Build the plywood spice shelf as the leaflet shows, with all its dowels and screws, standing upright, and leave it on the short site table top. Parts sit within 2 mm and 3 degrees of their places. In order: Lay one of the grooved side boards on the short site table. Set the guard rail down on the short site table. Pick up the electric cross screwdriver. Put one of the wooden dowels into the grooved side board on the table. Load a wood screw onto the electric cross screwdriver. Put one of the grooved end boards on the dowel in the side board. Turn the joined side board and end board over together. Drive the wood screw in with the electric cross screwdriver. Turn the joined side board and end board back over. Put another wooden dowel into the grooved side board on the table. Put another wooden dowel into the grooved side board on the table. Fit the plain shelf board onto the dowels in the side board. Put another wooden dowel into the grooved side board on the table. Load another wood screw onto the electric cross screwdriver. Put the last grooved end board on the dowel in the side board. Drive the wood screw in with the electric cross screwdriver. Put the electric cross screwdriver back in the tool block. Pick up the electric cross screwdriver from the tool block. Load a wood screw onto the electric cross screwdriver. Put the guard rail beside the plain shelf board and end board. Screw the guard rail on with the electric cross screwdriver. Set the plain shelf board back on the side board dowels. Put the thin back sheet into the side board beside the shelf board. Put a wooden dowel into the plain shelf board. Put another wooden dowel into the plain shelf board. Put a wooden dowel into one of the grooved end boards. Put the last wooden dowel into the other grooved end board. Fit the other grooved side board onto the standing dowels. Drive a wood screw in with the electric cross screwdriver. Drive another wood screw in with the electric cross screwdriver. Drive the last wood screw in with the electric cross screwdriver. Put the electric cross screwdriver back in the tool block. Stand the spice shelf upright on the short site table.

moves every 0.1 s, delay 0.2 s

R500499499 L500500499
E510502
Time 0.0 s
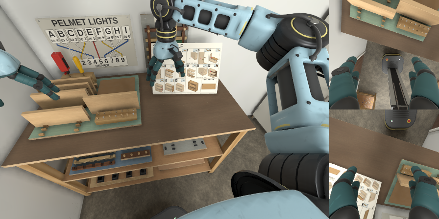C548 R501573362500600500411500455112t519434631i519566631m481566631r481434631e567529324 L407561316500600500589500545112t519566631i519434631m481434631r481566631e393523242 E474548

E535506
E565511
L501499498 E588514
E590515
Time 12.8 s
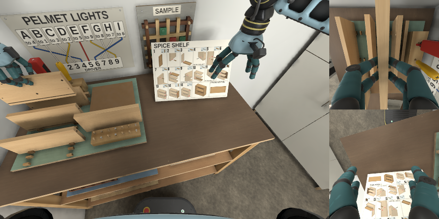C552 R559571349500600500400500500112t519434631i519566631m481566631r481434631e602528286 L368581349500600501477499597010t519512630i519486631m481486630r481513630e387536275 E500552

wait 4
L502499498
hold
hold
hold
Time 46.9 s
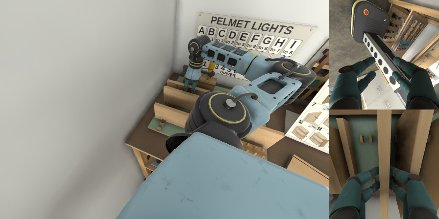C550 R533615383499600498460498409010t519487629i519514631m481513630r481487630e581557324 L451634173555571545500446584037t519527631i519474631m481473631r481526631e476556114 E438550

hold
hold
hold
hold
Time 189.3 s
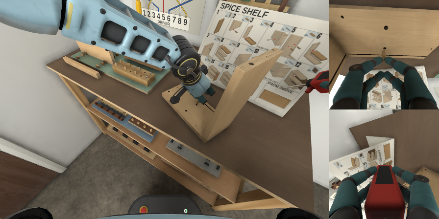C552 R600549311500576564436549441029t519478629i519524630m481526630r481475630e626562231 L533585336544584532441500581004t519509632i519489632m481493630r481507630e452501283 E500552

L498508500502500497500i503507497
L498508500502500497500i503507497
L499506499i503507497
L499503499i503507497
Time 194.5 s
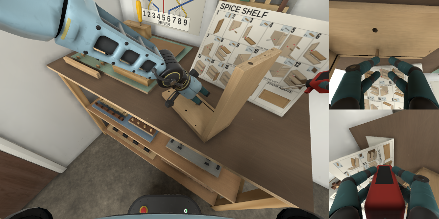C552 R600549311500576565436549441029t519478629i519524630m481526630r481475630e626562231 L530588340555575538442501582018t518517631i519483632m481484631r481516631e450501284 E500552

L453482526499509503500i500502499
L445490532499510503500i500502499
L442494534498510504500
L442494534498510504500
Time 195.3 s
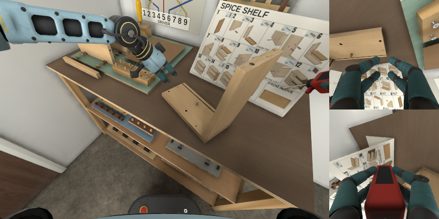C552 R600549311499576565436549441029t519478629i519524630m481526630r481475630e626563230 L501578357555579526458499591017t518517631i519484631m481484631r481516631e417517291 E500552

L445495533498510504500
L449499530499509504500
L457505525499508503500
L473511515
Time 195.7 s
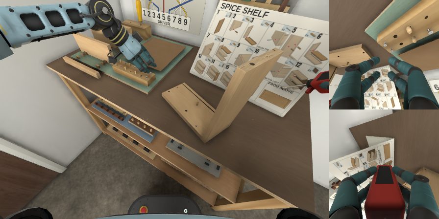C552 R600549311500576565436549441029t519478629i519524630m481526630r481475630e627563230 L484576368555582518469500595017t518517631i519484631m481484631r481516631e412526294 E500552

L488513506
L497510501
hold
hold
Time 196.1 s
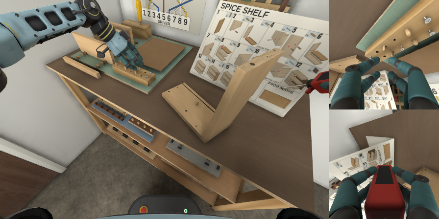C552 R600549311500576564436549441029t519478629i519524630m481526630r481475630e627563230 L471579375554584512478501597017t518517631i519484631m481484631r481516631e414532297 E500552

hold
L499505499
L499510498
L499514498
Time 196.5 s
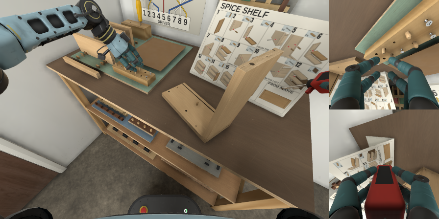C552 R600549311500576564436549441029t519478629i519524630m481526630r481475630e627563230 L470581376553584512477500597017t518517631i519484631m481484631r481516631e414532297 E500552

L499514498
L499510498
hold
hold
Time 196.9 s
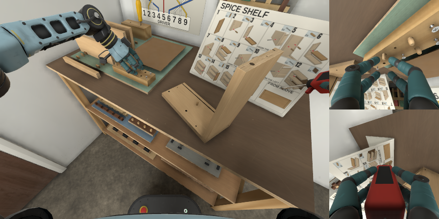C552 R600549311500576564436549441029t519478629i519524630m481526630r481475630e627563230 L470585375553584512477500597017t518517631i519484631m481484631r481516631e414534297 E500552

L499500499
hold
hold
Lt500499500
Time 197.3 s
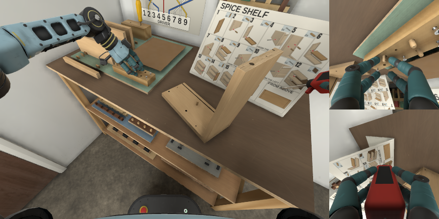C552 R600549311500576564436549441029t519478629i519524630m481526630r481475630e626563230 L470586375553584512477500597016t518517631i519484631m481484631r481516631e413534297 E500552

hold
hold
hold
hold
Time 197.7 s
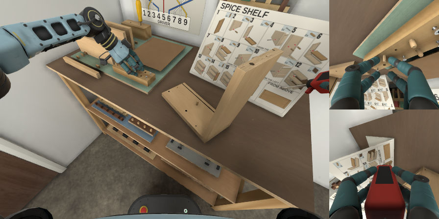C552 R600549311500576564436549441029t519478629i519524630m481526630r481475630e626563230 L470586375553584512477500597016t518516631i519484631m481484631r481516631e413534297 E500552

hold
hold
hold
hold
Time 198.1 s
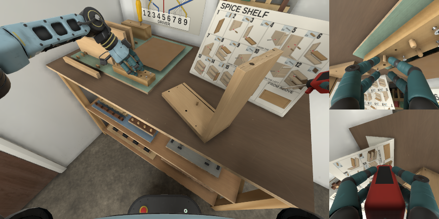C552 R600549311500576564436549441029t519478629i519524630m481526630r481475630e627563230 L470586375553584512477500597016t518516631i519484631m481484631r481516631e413534297 E500552

hold
Lt500501500
Lt500495500i500505500m500504501r500496501
hold
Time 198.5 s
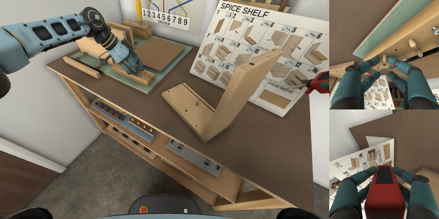C552 R600549311500576564436549441029t519478629i519524630m481526630r481475630e627563230 L470586375553584512477500597016t518516631i519484631m481484631r481516631e413534297 E500552

Lt500495500i500506500
Lt500495500i500506500m500505500r500495500
Lt500495500i500506500m500506500r500494500
Lt500499500i500501500m500506500r500494500
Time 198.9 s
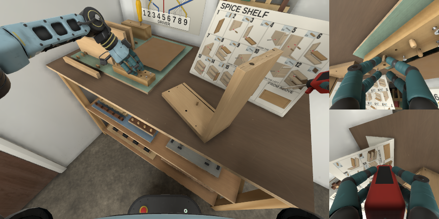C552 R600549311500576564436549441029t519478629i519524630m481526630r481475630e627563230 L470586375553584512477500597007t518511631i519488631m481487631r481513631e413534297 E500552

L499501500i500501499m500506499r500494499
Lt500496498i500507497m500503498r500497498
Lt500492497i500512495m500507496r500493496
Lt500491497i500513495m500508496r500492496
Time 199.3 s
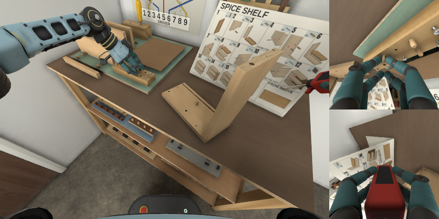C552 R600549311500576564436549441029t519478629i519524630m481526630r481475630e627563230 L470586376553584512477500597006t518510632i519488632m481493631r481507631e413534297 E500552

Lm500508496r500492496
Lt500493497
hold
hold
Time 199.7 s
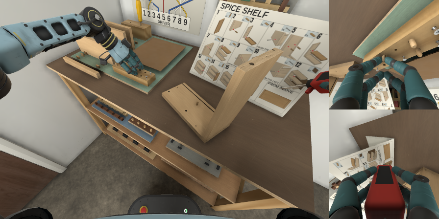C552 R600549311500576564436549441029t519478629i519524630m481526630r481475630e627563230 L470586376553584512477500597003t518508631i519489631m481494630r481506630e414534297 E500552

hold
hold
hold
Rt499536480i501448457m501446456r501553457
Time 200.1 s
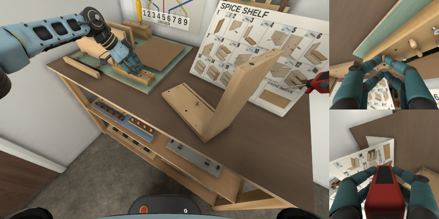C552 R600549311500576564436549441029t519478629i519524630m481526630r481475630e626563230 L470586376553584512477500597003t518508631i519489631m481494630r481506630e414534297 E500552

hold
hold
hold
hold
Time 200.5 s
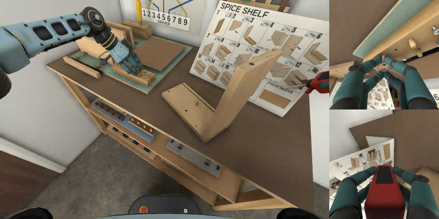C552 R600549311500576564436549441029t519478629i519524630m481526630r481475630e626563230 L470586376553584512477500597003t518508631i519489631m481494630r481506630e414534297 E500552

hold
hold
hold
L499496499
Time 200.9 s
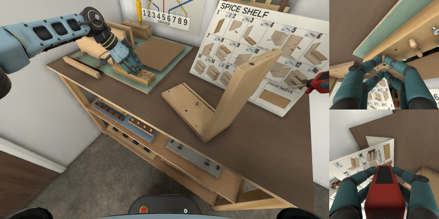C552 R600549311500576564436549441029t519478629i519524630m481526630r481475630e626563230 L470586376553584512477500597003t518508631i519489631m481494630r481506630e414534297 E500552

L499491499
L499485499t500494498i500511496m500506497r500494497
L499482498t500496499i500508498m500503499r500497499
L499477498t500497499r500498499
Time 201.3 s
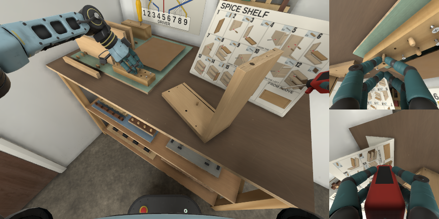C552 R600549311500576564436549441029t519478629i519524630m481526630r481475630e627563230 L470584375553584512477500597003t518508631i519489632m481494630r481506630e414534297 E500552

L499473499t500496498i500508497m500503499
L500479499
L500488499
hold
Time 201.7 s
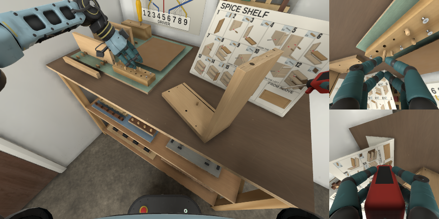C552 R600549311500576564436549441029t519478629i519524630m481526630r481475630e627563230 L470577375553584512477500597004t518509631i519489632m481494630r481507630e414531297 E500552

hold
hold
hold
B499500500
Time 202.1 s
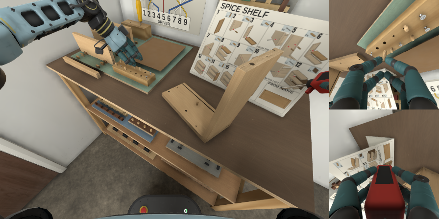C552 R600549311500576564436549441029t519478629i519524630m481526630r481475630e627563230 L470575375553584512477500597004t518509631i519489632m481494630r481507630e415530296 E500552

B493496499
B482489497
B469481496
B458474494
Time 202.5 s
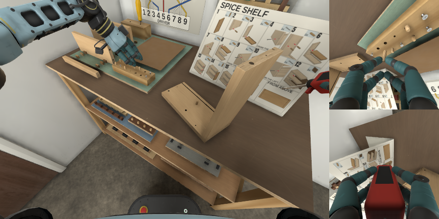C552 R600549310500577564436549441029t519478629i519524630m481526630r481475630e627563230 L471576375553584512477501597004t518509631i519489632m481494630r481507630e415530296 E500552

B451470493
B449469492
B450470493
B456473494
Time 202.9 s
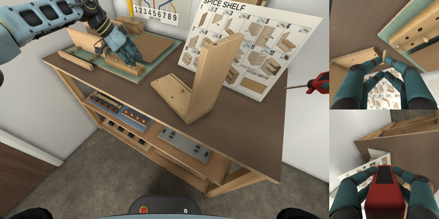C552 R600549310500576565436549441029t519478629i519524630m481526630r481475630e627563230 L470575375553584512477500597004t518509631i519489632m481494630r481507630e414530296 E500552

B464478495
B476485496
B489493498
hold
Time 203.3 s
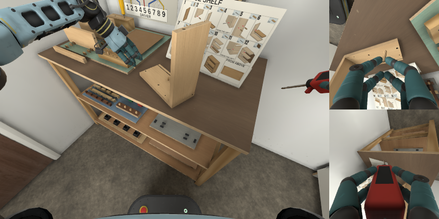C552 R600549311499576565436549441029t519478629i519524630m481526630r481475630e626563231 L470575376553584512477500597004t518509631i519489632m481494630r481507630e414530298 E500552

hold
hold
hold
hold
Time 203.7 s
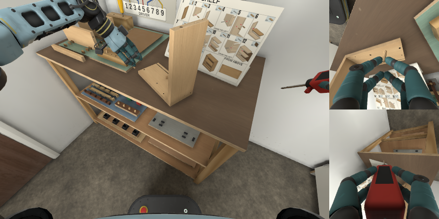C552 R600549311500577564436549441029t519478629i519524630m481526630r481475630e627562230 L470576376553584512477500597004t518509631i519489632m481494630r481507630e415530296 E500552

hold
hold
L509502496500495500500
L521503491500489500500
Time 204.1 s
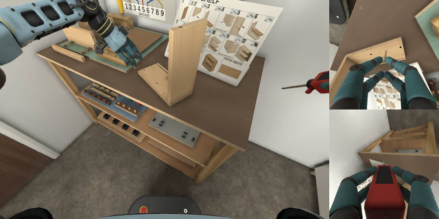C552 R600549311499576565436549441029t519478629i519524630m481526630r481475630e626563230 L470575375553584512477500597004t518509631i519489632m481494630r481507630e415530297 E500552

L537506485500481500500
L547510481500476500500
L551514480501475499500t500495498m500504498r500496498
L546518482501477499500t500494498i500509496m500505498r500495498
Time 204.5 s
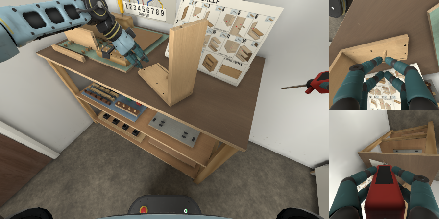C552 R600549311500576564436549441029t519478629i519524630m481526630r481475630e627563230 L479577373550584520463500593004t518509631i519489632m481494630r481507630e414528295 E500552

L530519487500485499500i500510495m500506497r500494497
L514518493500492500500t500493497i500511495m500507497r500493497
L503512497t500492497i500512495r500492497
Lt500494498i500509497m500504498r500495498
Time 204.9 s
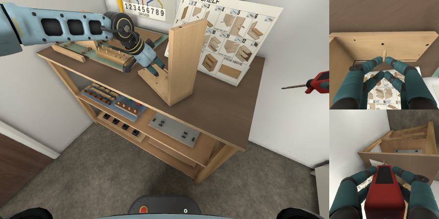C552 R600549311500576564436549441029t519478629i519524630m481526630r481475630e626563230 L493583368544584532442500581003t518509631i519490631m481494630r481506630e419520294 E500552

Lt500496499i500507498m500502499r500497499
hold
Lm500503499
L498500499499500499500t500495498
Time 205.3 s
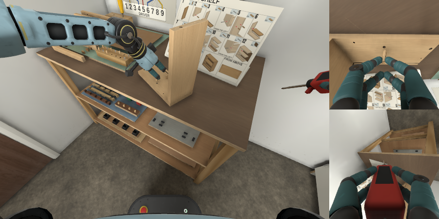C552 R600549311500576564436549441029t519478629i519524630m481526630r481475630e627563230 L494585368544584532441500581004t518509632i519489632m481493630r481506630e420520294 E500552

L497504500496500495500
L496508500493500491500
L496509500494500492500
L497507500
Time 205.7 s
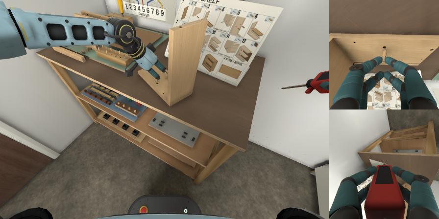C552 R600549311499576564436549441029t519478629i519524630m481526630r481475630e626563230 L493586368546583530441503581004t518509632i519489632m481493630r481506630e419521295 E500552

L498504499499500498500
hold
hold
hold
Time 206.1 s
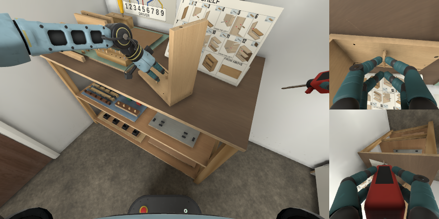C552 R600549311500576564436549441029t519478629i519524630m481526630r481475630e626563230 L493588368551582527441510580004t518509632i519489632m481493630r481506630e417526296 E500552

L499501499
hold
L500501499
hold
hold
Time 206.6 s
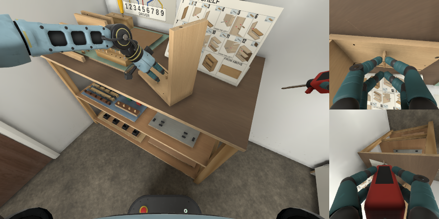C552 R600549311500576564436549441029t519478629i519524630m481526630r481475630e626563230 L493589368551582527441511580004t518509632i519489632m481493630r481506630e417526296 E500552

Lt500498499i500504498m500502499r500499499
Lt500499500i500499500m500501500r500501500
Lt500502500i500498500m500498500r500502500
Lt500504500i500496500m500495500r500504500
L499500499t500508499i500493499m500492500r500507500
Li500495499m500492500r500507500
Lt500504499i500497499
Lt500501500r500504501
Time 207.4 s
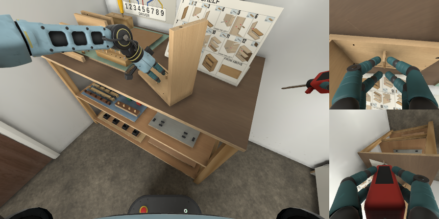C552 R600549311500576564436549441029t519478629i519524630m481526630r481475630e626563230 L493589368551582527441511580014t518515631i519484632m481488631r481512630e417526296 E500552

L499494499i500501500
L499485499
L498481500502502499500t500499500
L497485501505505498500
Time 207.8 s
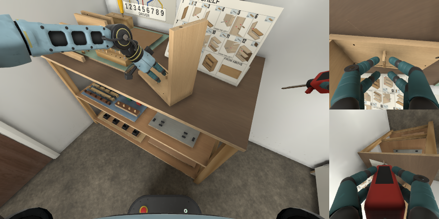C552 R600549311500576564436549441029t519478629i519524630m481526630r481475630e626563230 L493588368551582527441511580018t518517631i519483631m481484631r481516631e417526296 E500552

L496494504509509497500
L494499506513512496500
L495502506512511496500
L496505503
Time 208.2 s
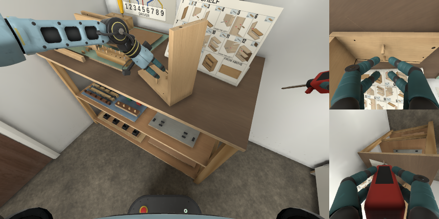C552 R600549311499576565436549441029t519478629i519524630m481526630r481475630e626563230 L492584369554580528446507584017t518516631i519484631m481484631r481516631e415526295 E500552

L498507500
L499508499
L499509499
L499510500
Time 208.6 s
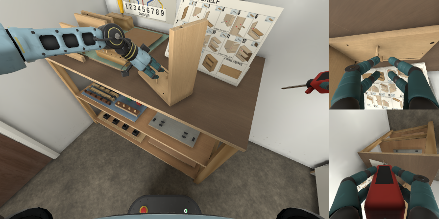C552 R600549311500576564436549441029t519478629i519524630m481526630r481475630e627563230 L492585371559575530454500589017t518516631i519484631m481484631r481517631e412530295 E500552

L499512500i500499500
L499513500
L499514500i500498501
L499514500
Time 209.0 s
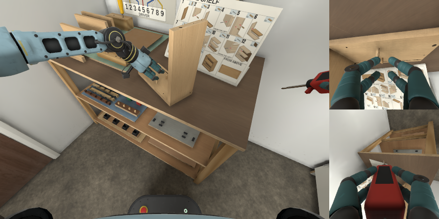C552 R600549311500576565436549441029t519478629i519524630m481526630r481475630e626563231 L492588371559574531454500589016t518516631i519485630m481484631r481517631e412531296 E500552

L499513500
Li500497503
L498512501i500496504
Li500495504
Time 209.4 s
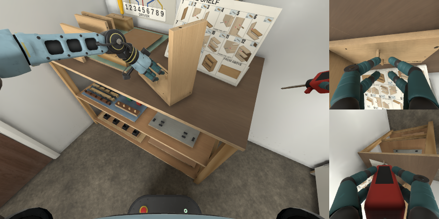C552 R600549311500576565436549441029t519478629i519524630m481526630r481475630e626563231 L492589372560574531454501589015t518516631i519486629m481484631r481517631e412532297 E500552

hold
Li500494504
hold
Li500493505
L498508501501501500500
L497500502
L497491503i500492504
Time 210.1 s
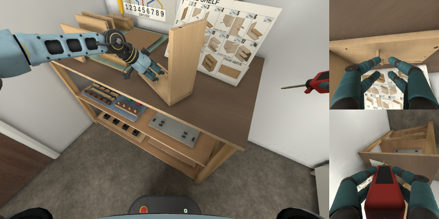C552 R600549311500576565436549441029t519478629i519524630m481526630r481475630e626563232 L492589372559574530454501589015t518516631i519486630m481484631r481517631e412532297 E500552

L498481502
L500477500502500500500i500495501e502487497
Li500502498
Li500505497
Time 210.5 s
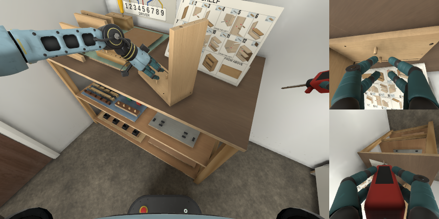C552 R600549311500577564436549441029t519478629i519524630m481526630r481475630e627562230 L491586372560574530455501589021t518516631i519479634m481484631r481517631e412531295 E500552

L499498499500500500500
hold
hold
R499496498 L499497498
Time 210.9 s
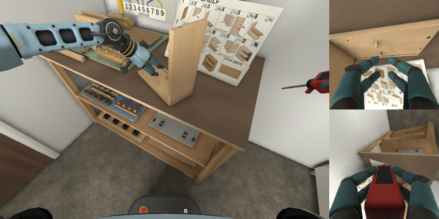C552 R600549311500576564436549441029t519478629i519524630m481526630r481475630e626563230 L491582372559574531455499589018t518516631i519482632m481484631r481517631e412529295 E500552

R499491498e500492500 L499492498e501493500
R499483498e500484500 L499484499e501485501
R499474499e500475501 L499475499e501477501
R499467498e501470502 L499468499e501472500
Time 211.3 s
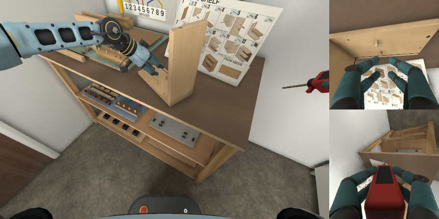C552 R600548311500576564436549441029t519478629i519524630m481526630r481475630e627563230 L491582371559574531455499589017t518516631i519483632m481484631r481517631e412529295 E500552

R499467498e501469503 L499468499e501472500
R499469498e501470502 L499469499e501473500
R499472499e500473501 L499473499e501475501
R498472499e500473501 L499473499e500475501
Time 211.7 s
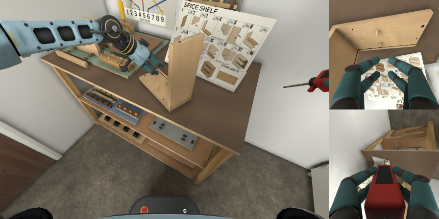C552 R600547311500576564436549441029t519478629i519524630m481526630r481475630e627562231 L491581371559574531455499589017t518516631i519483632m481484631r481517631e412528294 E500552

R498472499e500473500 L498474499e500474501
R498473499e500473499 L498474499e501473501
R499477498e499476497 L499477499e501475501
R499484498e499483497 L499484499e501482501
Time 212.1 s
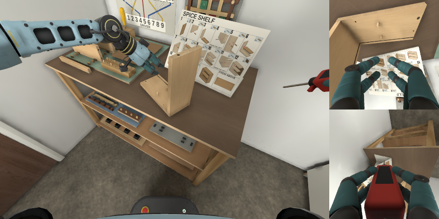C552 R600547311500576564436549441029t519478629i519524630m481526630r481475630e627562231 L491580371559574531455499589017t518516631i519483632m481484631r481517631e412528294 E500552

hold
L499498498
hold
hold
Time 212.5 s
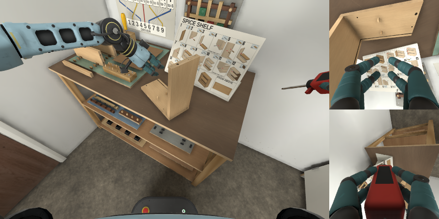C552 R600549311500576565436549441029t519478629i519524630m481526630r481475630e626563230 L491582372559574531455499589017t518516631i519483632m481484631r481517631e412529295 E500552

hold
B501502499
B505507497
B510514494
B516522490
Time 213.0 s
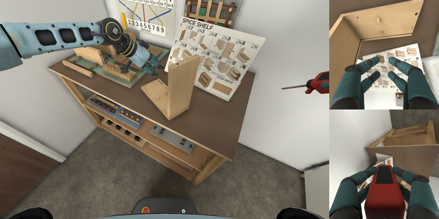C552 R600549311499576564436549441029t519478629i519524630m481526630r481475630e626563230 L491582371559574531455499589017t518516631i519483632m481484631r481517631e412528295 E500552

B522530487
B527537484
B531542482
B535547479
